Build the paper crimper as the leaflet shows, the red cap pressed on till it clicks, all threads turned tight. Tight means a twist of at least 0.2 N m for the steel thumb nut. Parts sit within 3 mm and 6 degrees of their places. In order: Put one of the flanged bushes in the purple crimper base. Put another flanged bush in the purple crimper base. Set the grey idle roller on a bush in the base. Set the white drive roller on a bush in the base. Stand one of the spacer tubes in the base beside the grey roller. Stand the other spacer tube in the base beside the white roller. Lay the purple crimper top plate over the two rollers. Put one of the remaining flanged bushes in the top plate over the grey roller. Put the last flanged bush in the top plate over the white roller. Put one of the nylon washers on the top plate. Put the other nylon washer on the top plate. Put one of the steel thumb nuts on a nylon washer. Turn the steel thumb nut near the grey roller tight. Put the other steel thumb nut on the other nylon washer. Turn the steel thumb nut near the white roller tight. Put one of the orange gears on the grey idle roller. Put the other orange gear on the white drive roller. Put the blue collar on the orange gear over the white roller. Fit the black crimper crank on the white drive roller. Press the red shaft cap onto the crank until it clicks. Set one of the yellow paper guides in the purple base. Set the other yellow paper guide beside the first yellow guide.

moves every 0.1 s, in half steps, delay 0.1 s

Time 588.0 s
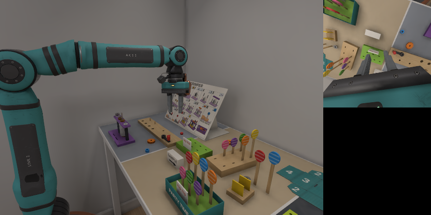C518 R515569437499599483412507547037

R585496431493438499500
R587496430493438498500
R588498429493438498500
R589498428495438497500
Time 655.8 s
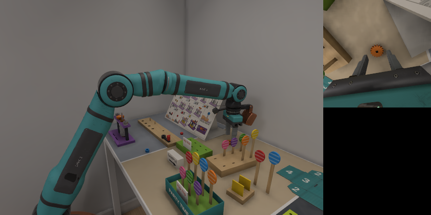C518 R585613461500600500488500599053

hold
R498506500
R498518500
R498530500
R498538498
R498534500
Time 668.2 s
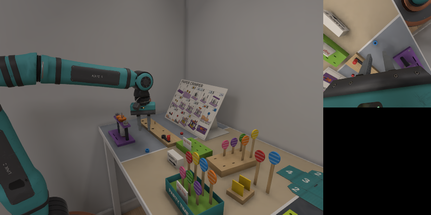C518 R478595449500600500400500499031

R506584492
R502570494
R500550496
R498526498
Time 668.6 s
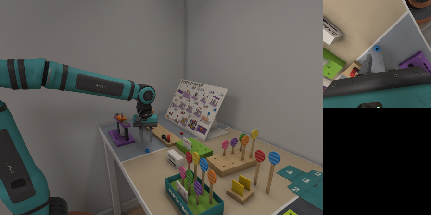C518 R479609447500600500400500502031

hold
hold
hold
R500508500
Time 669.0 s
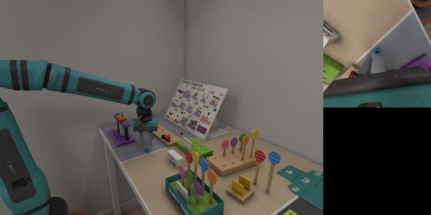C518 R479613447500600500400500502031

R500520500
R498534500
R498540498
R498536498
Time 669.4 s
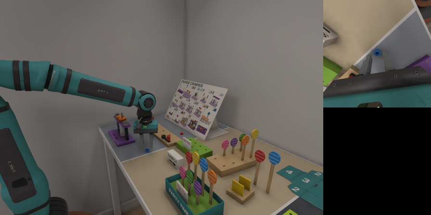C518 R479616447500600500400500502031

R498528498
R498516500
hold
hold
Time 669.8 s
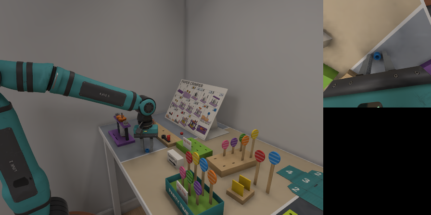C518 R479621447500600500400500502031

R498498498500500500481
hold
hold
hold
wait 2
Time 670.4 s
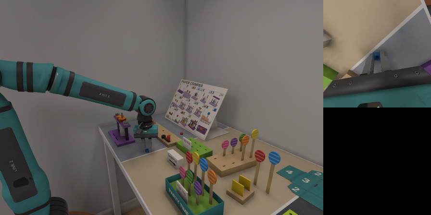C518 R479621447500600500400500502018

R500484500
R500466500
R498438500
R496416502
R494400504500498500500
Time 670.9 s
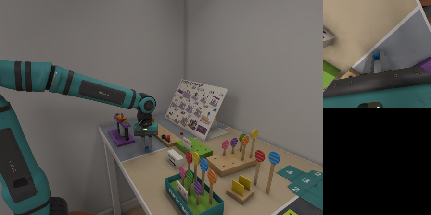C518 R479615447500600500400500502018

R492396506500496500500
R488396508500492500500
R484400512500488500500
R482406516500486500500
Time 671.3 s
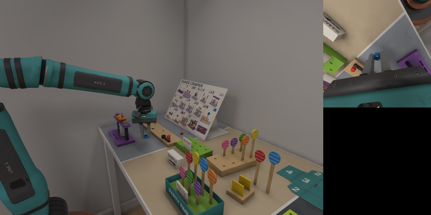C518 R478599449500600500400500500018

R480414520500484500500
R475420523500484500500
R472426526500484500500
R467434531500484500500
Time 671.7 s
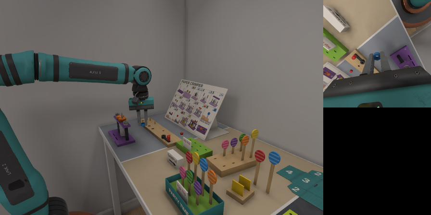C518 R474585452500600500400500491018

R464444536500486502500
R461454539500486502500
R459464542500486500500
R454472547502484500500
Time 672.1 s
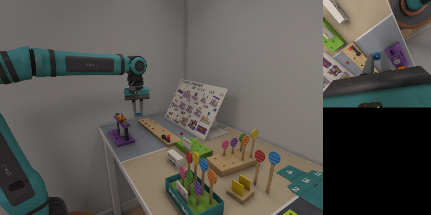C518 R470576457500600500401500483018

R449480553502484500500
R437488564502482500500
R428494577500480500500
R417500586500478500500
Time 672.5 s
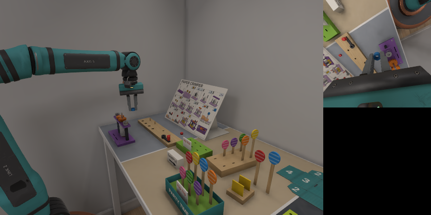C518 R460573467500600500404500473018

R415506587499478502500
R424514576501482503500
R439520561502486501500
R461524538
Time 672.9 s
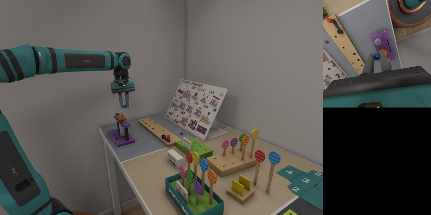C518 R449574480500600499407500463018

R478524521502496501500
R490518507
R495512502
hold
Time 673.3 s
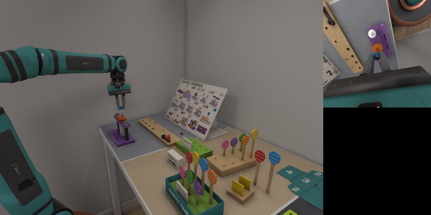C518 R444578485500600500409500459018

hold
hold
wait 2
R501506498
R501516498
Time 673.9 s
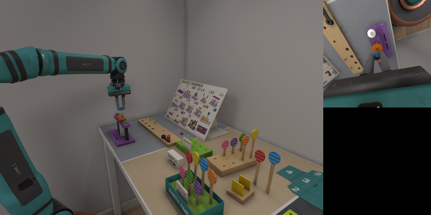C518 R443579485500600500409500459018

R500522500
R498524499
R498524499
R499528497
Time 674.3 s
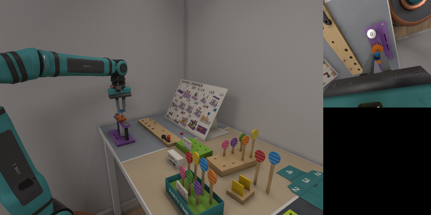C518 R444583485500600500409500460018

R499532497
R499536497
R498532499
R498526499
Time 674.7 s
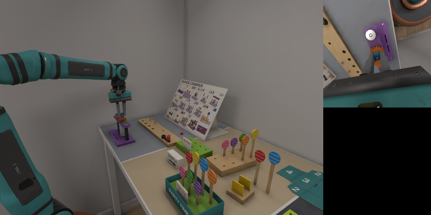C518 R444588485500600500409500460018

hold
hold
hold
hold
R501498498500500500510
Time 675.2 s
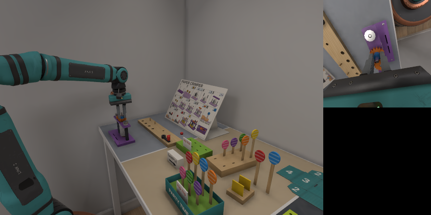C518 R443591485500600500409500459018

R501498498500500500508
hold
hold
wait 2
R498484499
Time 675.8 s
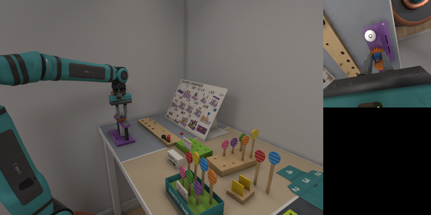C518 R444591485500600500409500459026

R498470499
R498450499
R501438498
R513440495
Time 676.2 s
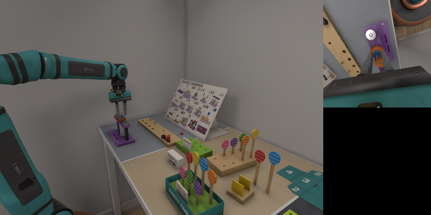C518 R444584485500600500409500459026

R528450491
R555464485500498500500
R579474480500496500509
R605484475
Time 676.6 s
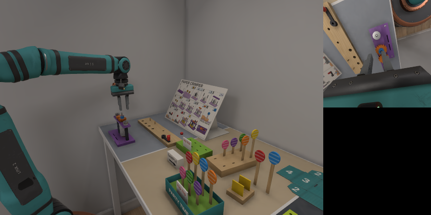C518 R451578484500600500409500459029

R621490471501496498500
R623496471501494498500
R616498473
R602504476498494499500
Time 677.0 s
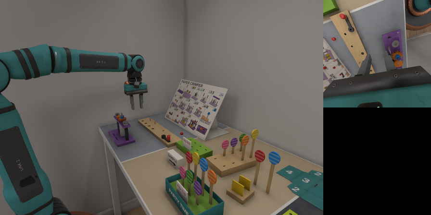C518 R471577479499600501410500456035

R591508478
R581516480498496499500
R574520481
R567528483501496498500
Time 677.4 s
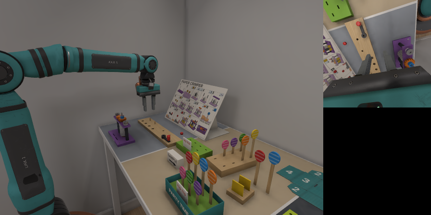C518 R485579476499600500411499454035

R562534485
R552544487501496498500
R547550489
R537558490
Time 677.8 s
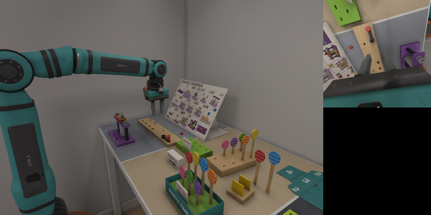C518 R494585474500600500412500453035

R529562493498498499500
R519568494
R512570495
R506560497
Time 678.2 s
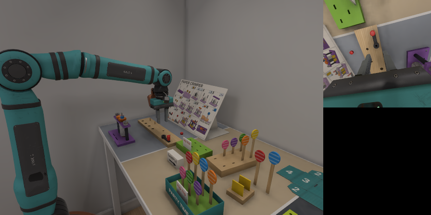C518 R499597473500600500412500452035

R501546498
R500526500
hold
hold
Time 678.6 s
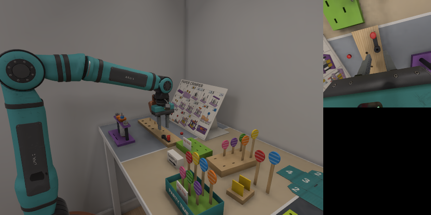C518 R500603473500600500412500452035

hold
R498498499
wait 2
R498508499
R498518499
R498534499
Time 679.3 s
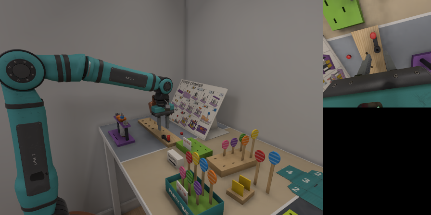C518 R500605473500600500412500452035

R498544499
R498550499
R496548498
R498538499
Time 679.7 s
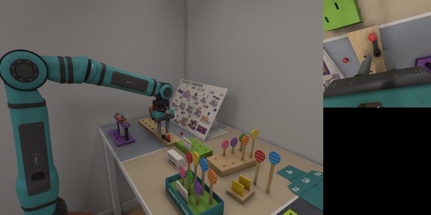C518 R500613473500600500412500452035

R498526499
R498514499
hold
hold
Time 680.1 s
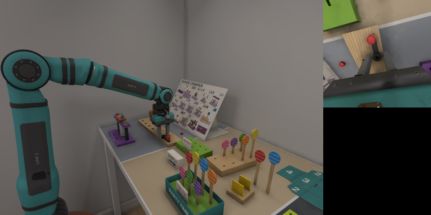C518 R499616473500600500412500452035

R498498499500500500481
hold
hold
hold
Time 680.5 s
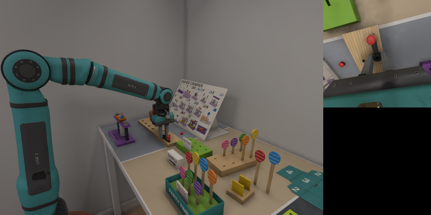C518 R499616473500600500412500452022

hold
R498498499500500500493
R498498499500500500504
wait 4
R498484499
R497466501
R496438500
R493416501
R490402501
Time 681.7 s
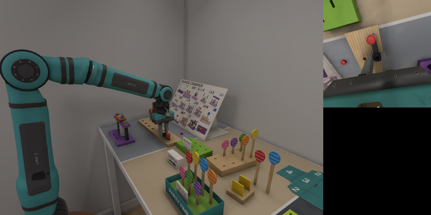C518 R499611473500600500412500452022

R487398502
R482402504
R477408504
R470414504
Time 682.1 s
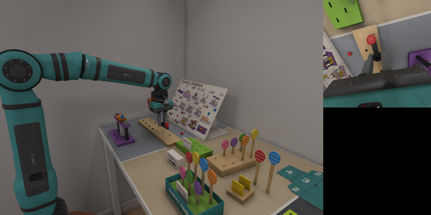C518 R497595474500600500412500452022

R465420506
R459428507
R454434509
R447442509
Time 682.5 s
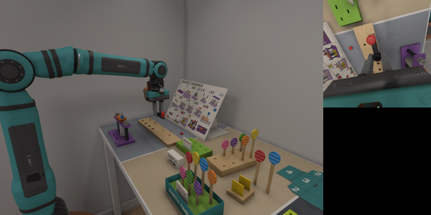C518 R492582475500600500412500452022

R441450511
R436460513
R430466514
R423476515
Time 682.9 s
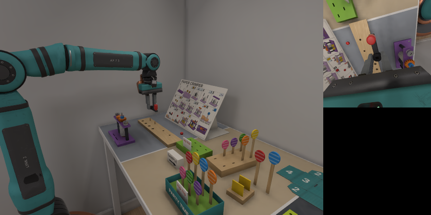C518 R482574477500600499412500452022

R415484517502500501500
R400490520
R384496523
R375502525
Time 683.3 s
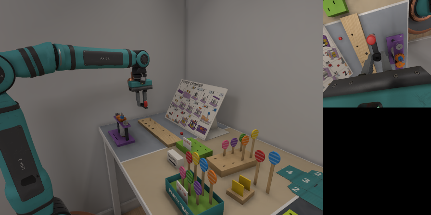C518 R468572480500600500412500452022

R376508525
R393516521
R415522517
R444526510
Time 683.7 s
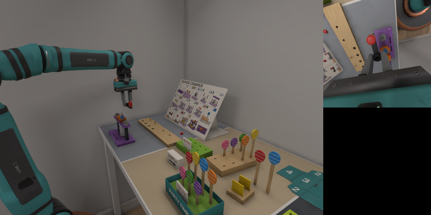C518 R451573484500600500412500452022

R470524504
R488518500
R496510500
hold
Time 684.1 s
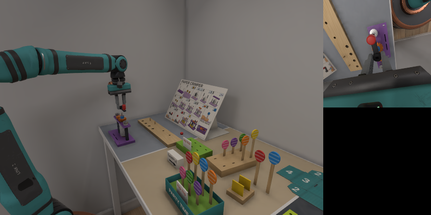C518 R444577485500600500412500452022

R498502499
hold
hold
hold
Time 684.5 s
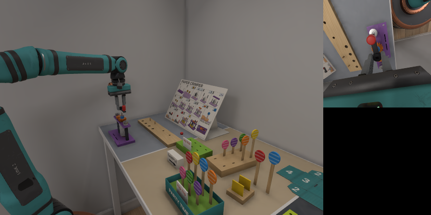C518 R444578485500600500412500452022

hold
R498502499
R499508497
R499512497
R499512497498502499500
R499512497
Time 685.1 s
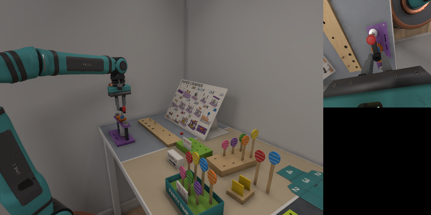C518 R444579485500600500412500452022

R498512499
R498514499
R498514499
R499514497
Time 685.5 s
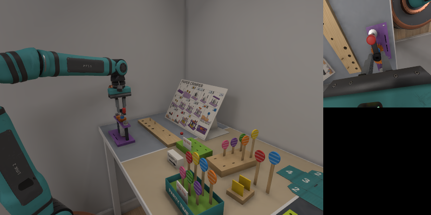C518 R444582485500600499412500452022

R499512497
R499512497
R498512499
R498512499
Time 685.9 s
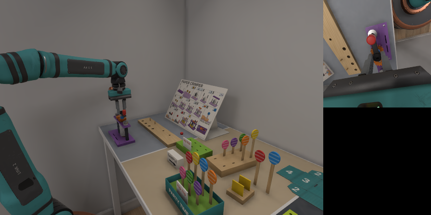C518 R444585485500600499412500452022

R498512499
R499514497
hold
hold
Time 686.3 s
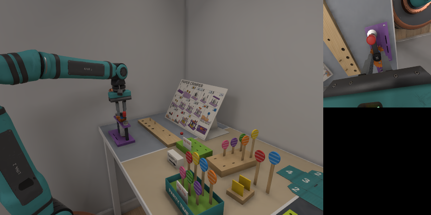C518 R444587485500600499412500452022

hold
hold
R498498499500500500510
R498498499500500500508
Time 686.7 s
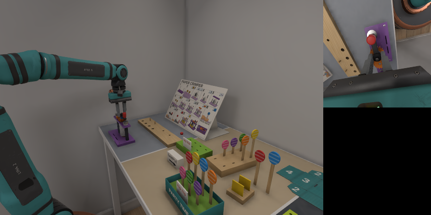C518 R444588485500600499412500452028

hold
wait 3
R499484497
R499468497
R499450497
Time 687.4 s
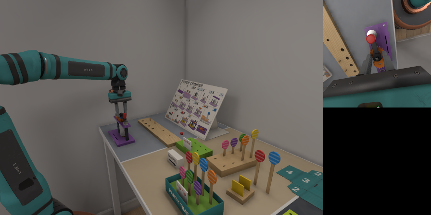C518 R443587485500600499412499452030

R503442499
R518448501
R539462503500502500500
R570478506500504500500
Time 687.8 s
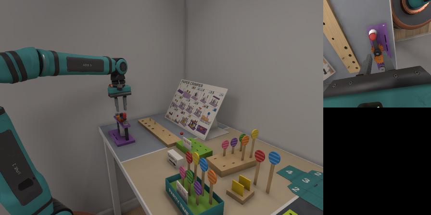C518 R444579485500600499412500452030

R596488507500506500497
R621492507501508498500
R633496508501510498500
R641496508501512498500
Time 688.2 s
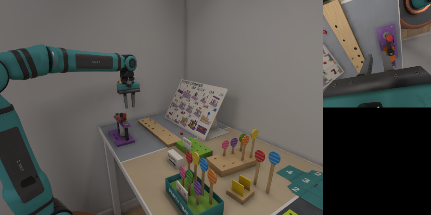C518 R461576487500600500410499456027

R642498509501514498500
R639500509501514498500
R632502508500512500500
R621506507500512500500
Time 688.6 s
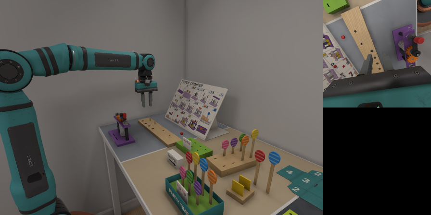C518 R481576488500600500408500462027

R609512507499510497500
R600520508499510497500
R593524508501510498500
R585532506501508498500
